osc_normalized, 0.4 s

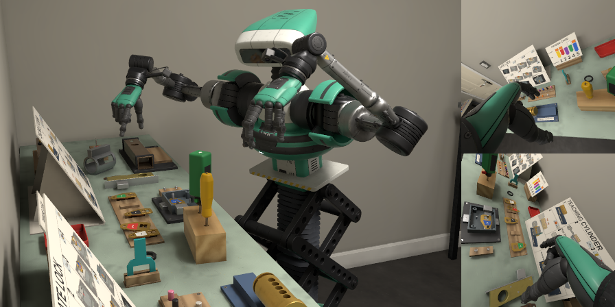R 425 -303 193, 1 0 -100, 91 42 1, 72, tips 15 -12 123, 15 106 124, 6 44 74, -10 40 66, -22 39 60. L 537 365 292, 7 -2 -100, -100 1 -7, 82, tips 15 2 124, 24 -95 125, 6 -95 125, -10 -40 66, -22 -39 60. Base. Camera 1398 1153 577, -67 -70 -26, -72 70 -1

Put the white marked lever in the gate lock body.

[0.000, 0.000, 0.000, 0.000, 0.000, 0.000, -0.50, 0.000, 0.000, 0.000, 0.000, 0.000, 0.000, 0.000, 0.000, 0.000, 0.000, 0.000, 0.000, 0.000, 0.000, 0.000, 0.000, 0.000, 0.000, 0.000, 0.000, 0.000, -0.70, 0.000, 0.000, 0.000, 0.000, 0.000, 0.000, 0.000, 0.000, 0.000, 0.000, 0.000, 0.000, 0.000, 0.000, 0.000, -0.009, 0.036, 0.052]
